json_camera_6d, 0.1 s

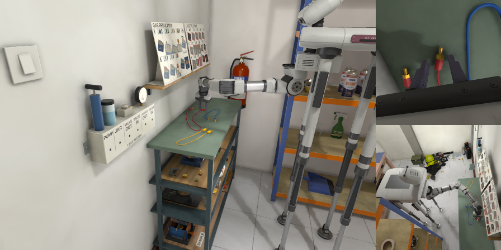R 117 -131 1818, 3 77 63, 88 28 -38, 39. Base. Camera 1392, 1 -93 -38
{"arm": {"position": [0.117, -0.131, 1.818], "rotation": [0.470, -0.569, 0.675, 0.882, 0.277, -0.381], "gripper": 0.039}, "base": [0.000, 0.000, 0.000]}

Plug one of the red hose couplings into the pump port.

{"arm": {"position": [0.114, -0.127, 1.817], "rotation": [0.415, -0.680, 0.604, 0.902, 0.223, -0.369], "gripper": 0.039}, "base": [0.000, 0.000, 0.000]}
